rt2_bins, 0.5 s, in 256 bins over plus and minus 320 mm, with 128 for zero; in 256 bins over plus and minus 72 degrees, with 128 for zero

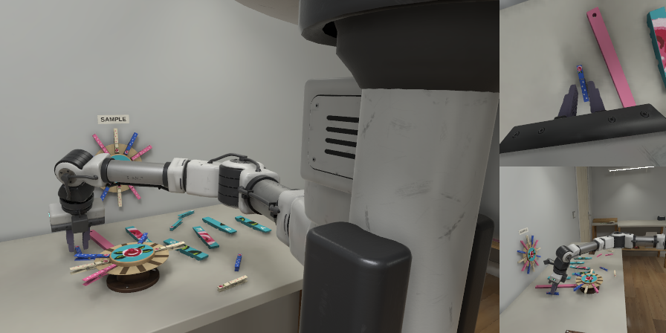R 925 189 30, 37 0 -93, -1 -100 0, 20. Base. Camera 33 285 398, 81 -54 -20, -55 -83 2

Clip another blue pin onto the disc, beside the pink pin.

0 128 128 123 128 128 128 255 128 128 128
